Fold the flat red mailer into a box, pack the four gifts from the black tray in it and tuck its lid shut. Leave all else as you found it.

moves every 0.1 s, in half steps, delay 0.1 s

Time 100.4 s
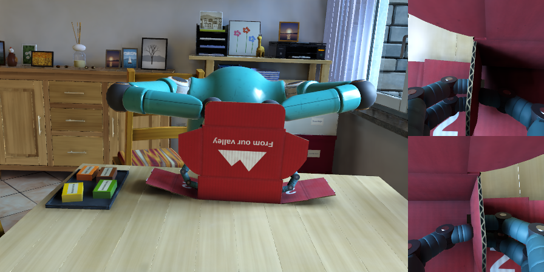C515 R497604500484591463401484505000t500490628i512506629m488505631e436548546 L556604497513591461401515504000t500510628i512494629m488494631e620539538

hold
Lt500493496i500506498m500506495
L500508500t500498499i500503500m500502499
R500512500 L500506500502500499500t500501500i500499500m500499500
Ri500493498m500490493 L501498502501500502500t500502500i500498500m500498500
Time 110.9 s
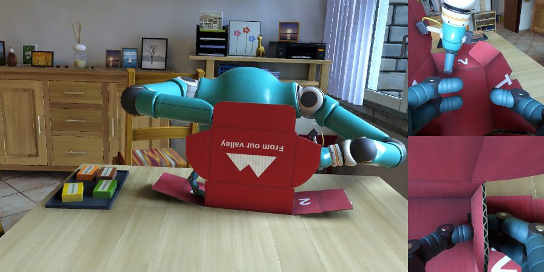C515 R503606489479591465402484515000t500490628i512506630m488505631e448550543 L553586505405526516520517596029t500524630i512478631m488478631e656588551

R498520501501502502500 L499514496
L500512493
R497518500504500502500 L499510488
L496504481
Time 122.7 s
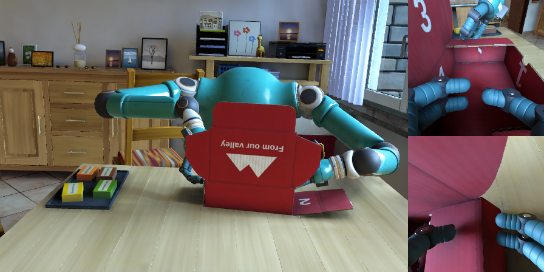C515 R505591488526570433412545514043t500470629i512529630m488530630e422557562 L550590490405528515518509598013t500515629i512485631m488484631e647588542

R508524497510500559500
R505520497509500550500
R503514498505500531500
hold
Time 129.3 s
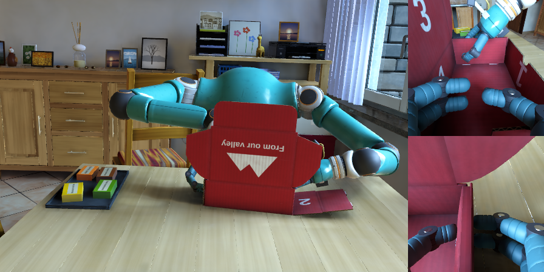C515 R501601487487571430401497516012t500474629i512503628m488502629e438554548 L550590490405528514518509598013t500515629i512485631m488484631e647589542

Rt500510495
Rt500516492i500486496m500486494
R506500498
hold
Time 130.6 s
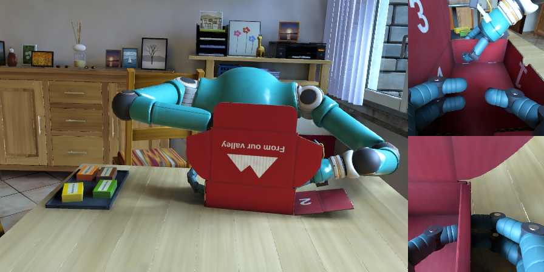C515 R501601486480565427402488516005t500478629i512501631m488499630e441555546 L550590490405528515518508598022t500519630i512481631m488480631e647589542

R503524500497498510500i500495498 L500516500t500503500
Rt500503499i500496498m500498499
L500518500502500503500m500501500
hold
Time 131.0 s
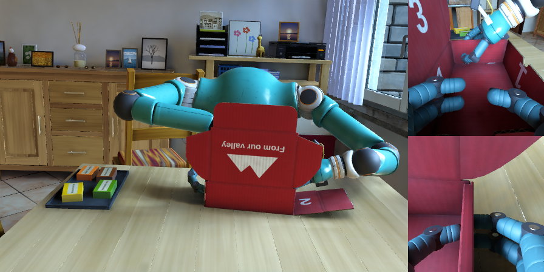C515 R501601486479564426402485515005t500478629i512501631m488499629e442554546 L550590490405527515518508598024t500521629i512480631m488480630e647589542

Rt500502499
Rt500503499i500495498 L501516502t500505500i500496500m500497500
Rt500508496i500491495m500494497 L504504502t500513500i500490500m500489500
Rt500514493i500487492m500490494 L511490502t500514500m500488500
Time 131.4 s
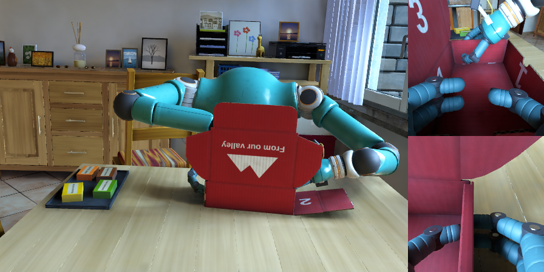C515 R501601486479564426402485515005t500478629i512501631m488499629e442554546 L550590491405528515518508598032t500526630i512477631m488477630e647589542

R503522500t500515492i500486491m500489493 L532476500501500504500t500511500m500489500e521484509
R500520500t500516492 L552466497498496501500t500502500m500493500
R498518501498500504500t500516491 L562476497510486493500t500497500m500496500
Rm500489492 L562490497521476485500t500495500m500501500
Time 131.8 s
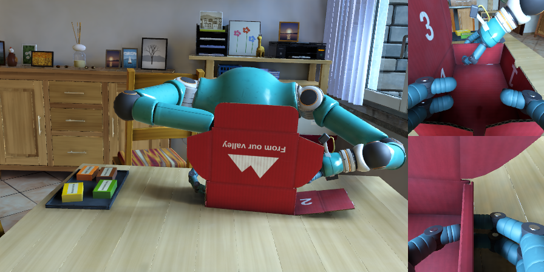C515 R502601486479565427402485514005t500478629i512501631m488499630e442554546 L559584491405529511513505599048t500534629i512471631m488466630e654583546

L555502495532468480500m500504500
L549508492539462475500
L544512493542460473500
L544512493543460474500
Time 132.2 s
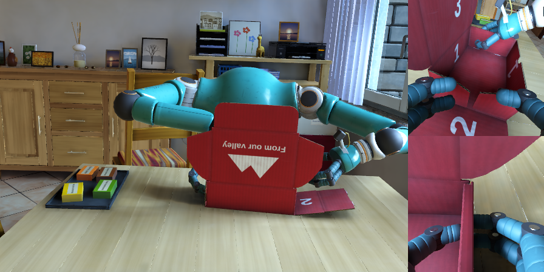C515 R502601486479564426402485514004t500478629i512501631m488499630e442554546 L570586490411544496485479597043t500531629i512471631m488470630e665570553

R497518500 L543510491543460474500m500501500
L543510491542458473500
L541510493542458473500
L540512491543458471500
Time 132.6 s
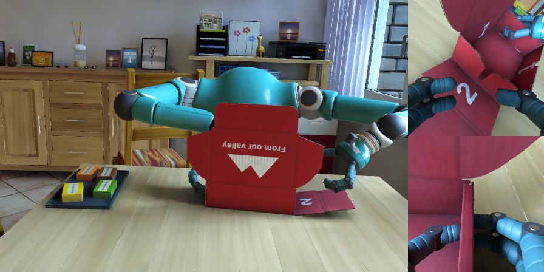C515 R502601486479564426402485514004t500478629i512501631m488499629e442554546 L580589488424564487452457576043t500531629i512471631m488470630e668556555

L542512490543460471500
L542512490542458473500
L542512490542458473500
L540512491543460474500
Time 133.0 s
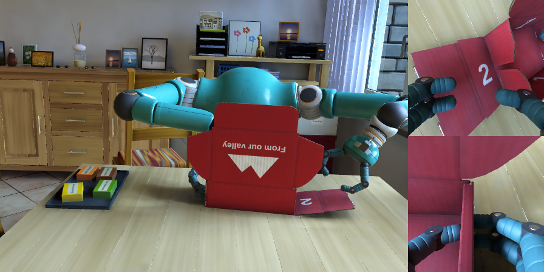C515 R502601486479564426402485514004t500478629i512501631m488499630e442554546 L588591487440579489426451547043t500531629i512471631m488470630e667551554

L533510491538464478500
L527508493530472481500
L517506496518484487500
hold
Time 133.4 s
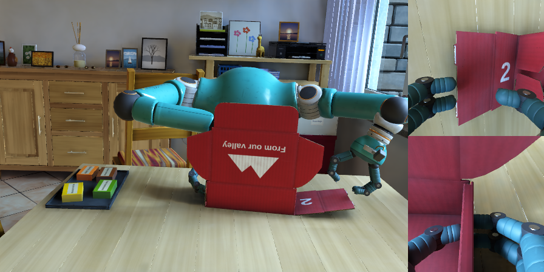C515 R502601486479564426402485514004t500478629i512501631m488499629e442554546 L595593485455589498412455515043t500531629i512471631m488470630e664551548

hold
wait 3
L498502497
hold
hold
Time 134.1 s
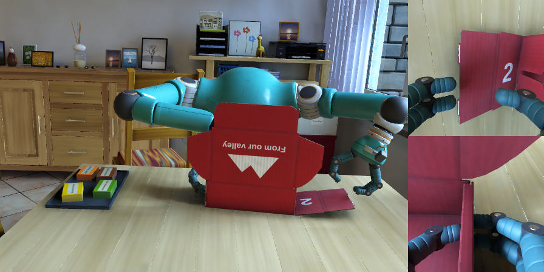C515 R502601486479564426402485514004t500478629i512501631m488499629e442554546 L595593485456590498411456514043t500531629i512471631m488470630e663551547

hold
L502516499501500502500
L503534500502500503500
L503544500503500505500
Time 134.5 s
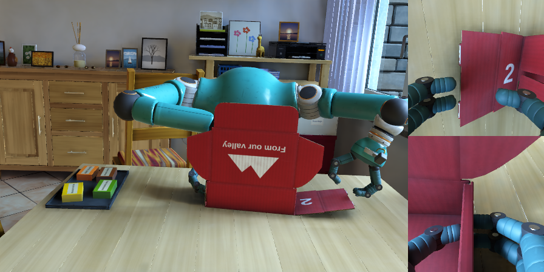C515 R502601486479564426402485514004t500478629i512501631m488499629e442554546 L596596485455589499412455514043t500531629i512471631m488470630e663552548

L498542501503500505500
L487530502
L475514503501500502500e495502493
Re503502498 L468504503500500503500
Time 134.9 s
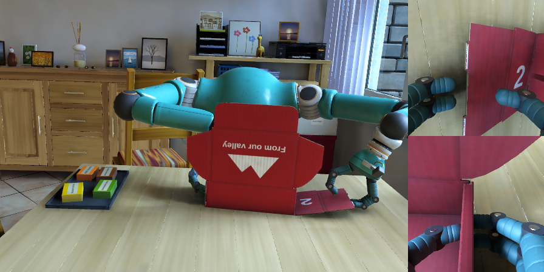C515 R502601486479564426402485514004t500478629i512501631m488499629e442555546 L593603486452588501413453513043t500531629i512471631m488470630e663554547

L468496500498498504500
L475484496491494509500
L481474491485490513500
L485464486480486517500
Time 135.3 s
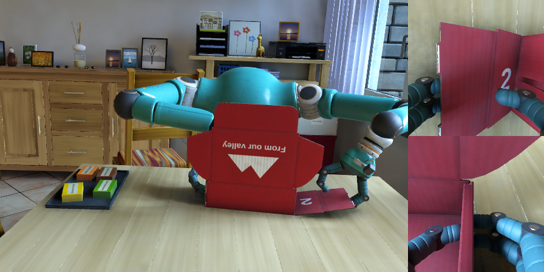C515 R502601486479564426402485514004t500478629i512501631m488499629e442554546 L587599486447585493415448513043t500531629i512470631m488470630e664553549

L486456483478484521500
L483452483480484524500
L478450483483484527500
L474452484483482527500
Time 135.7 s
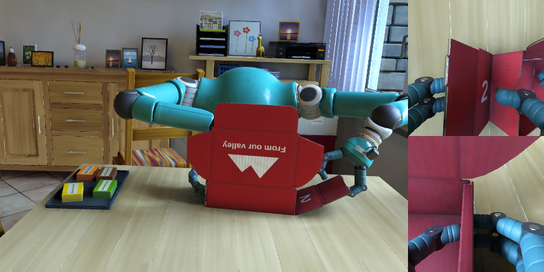C515 R502601486479564426402485514004t500478629i512501631m488499629e442554546 L584590482437574477422438512043t500531629i512470631m488470630e667549553

L471456484483480527500
L468458486484480526500
L466462490487480527500
L462464498490482527500
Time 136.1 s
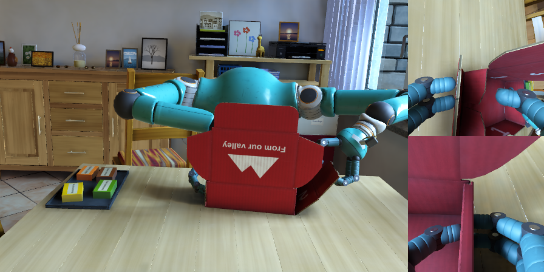C515 R502601486479564426402485514004t500478629i512501631m488499629e442554546 L577579479429555457436424509043t500531629i512470631m488470631e670546558

L458466503492486530500
L452468505498492531500
L450476506501496529500m500502500
L450482506504498527500
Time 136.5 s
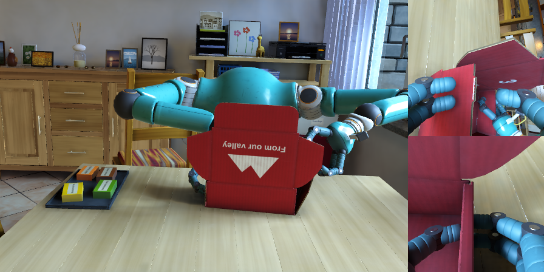C515 R502601486479564426402485514004t500478629i512501631m488499629e442554546 L568572480423539450451413507044t500531629i512470631m488469631e670546558

L457486506503500522500
L475494503502500513500
hold
L499502498
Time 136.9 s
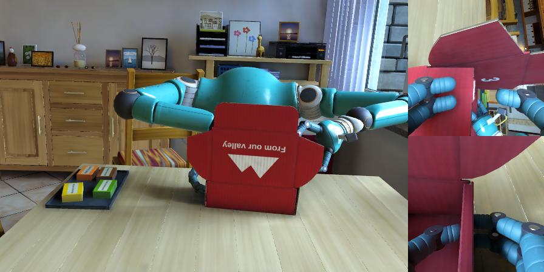C515 R502601486479564426402485514004t500478629i512501631m488499629e442554546 L561570481419530450463407506043t500531629i512470631m488471631e668549555

Lm500501500
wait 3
L500502497
hold
hold
L492502499
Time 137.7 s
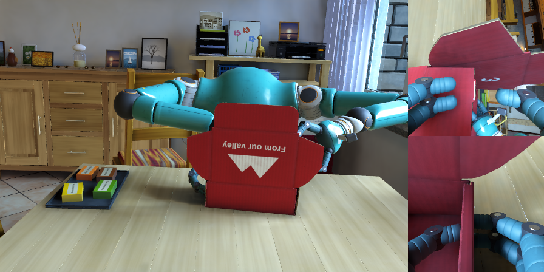C515 R502601486479564426402485514004t500478629i512501631m488499629e442554546 L561570481419530450463407506043t500531629i512470631m488471631e668550555

L483504500
L477506502
L474506501m500499500
L472508503
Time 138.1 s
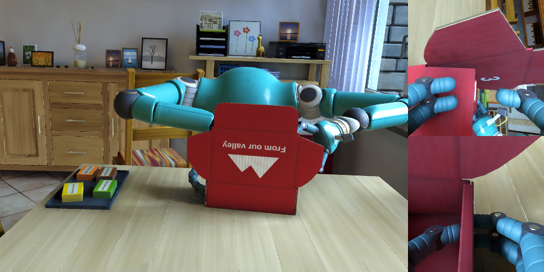C515 R502601486479564426402485514004t500478629i512501631m488499629e442554546 L557570481419530450463407506042t500531629i512470631m488472630e666553552

L472510503m500499500e487520482
L471516504500500497500
L472520503499500496500
L490520500
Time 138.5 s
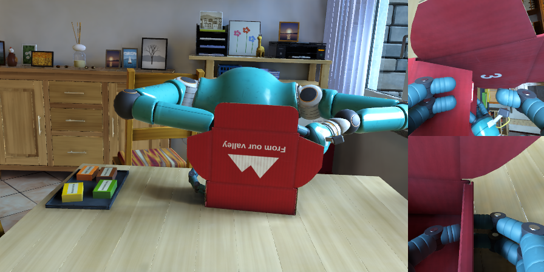C515 R502601486479564426402485514004t500478629i512501631m488499629e442554546 L552573482419531450461408506043t500531629i512470631m488470630e663557548

L508518497502500499500m500500501
L527520493502500499500
L539522492m500496502
L539528492500500497500m500495502
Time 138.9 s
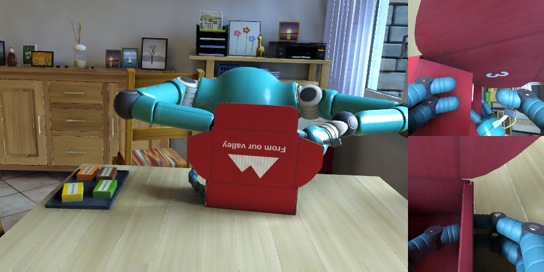C515 R502601486479564426402485514004t500478629i512501631m488499629e442554546 L553575482419532450460409506041t500531629i512470631m488474630e664556550

L529534492499500496500m500495502
L520538493499500491500
L512540496498500487500m500496501
L502538499497500478500m500495501
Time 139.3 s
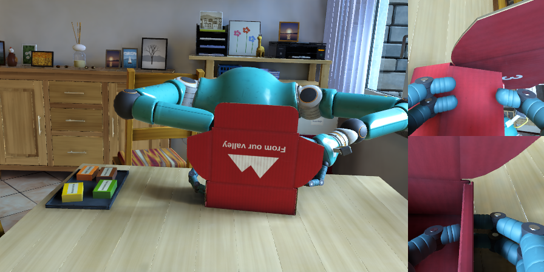C515 R502601486479564426402485514004t500478629i512501631m488499629e442554546 L560582481421536450455411507042t500531629i512470631m488472630e667553553

L492536499497500468500m500494502
L486524498492500454500
L486518500491500443500e461500452
L486516500492500437500m500502500
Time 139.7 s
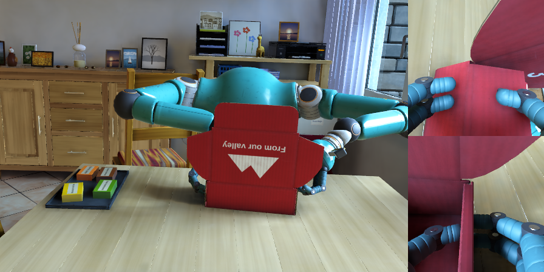C515 R502601486479564426402485514004t500478629i512501631m488499629e442554546 L559588481431550449437423510045t500531629i512470631m488468631e664556549

L486518500491500435500m500503499
L488522501491500435500
L490522500491500435500
L493522500491500443500
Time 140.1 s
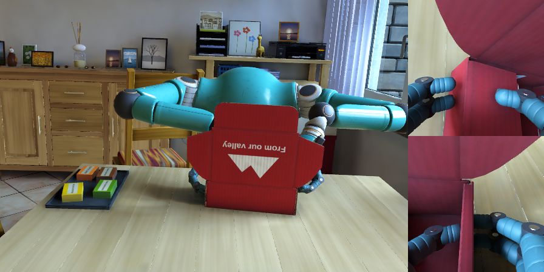C515 R502601486479564426402485514004t500478629i512501631m488499629e442554546 L558593481464574443407466514043t500530629i512470631m488470631e648556533

L493520500492500451500t500501501
L497514500495498469500
Lt500501502
L503506498500500497500
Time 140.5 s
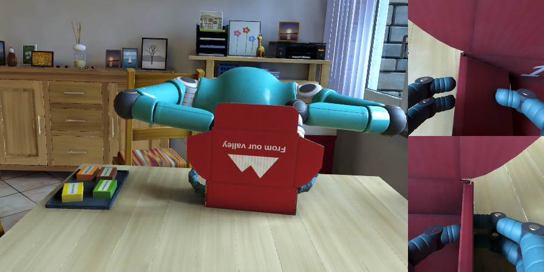C515 R502601486479564426402485514004t500478629i512501631m488499629e442554546 L557595481486578439401495515043t500531629i512470631m488470631e638556527

hold
L500506497
Lt500499500i500504500m500504500
L502508496i500505500m500505500
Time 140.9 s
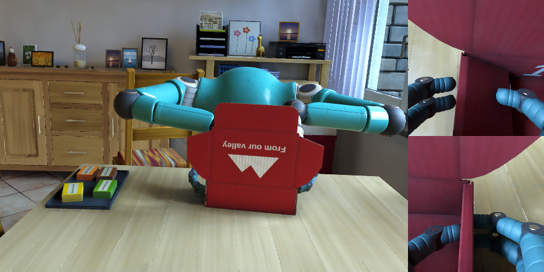C515 R502601486479564426402485514004t500478629i512501631m488499629e442554546 L557595481487578439401495515044t500531630i512470631m488470631e638556527

L505510497499500498500i500505500m500505500
L507512495498500497500i500505500m500499500
L507514495497500495500t500495498i500502499m500502499
L507514495497500495500
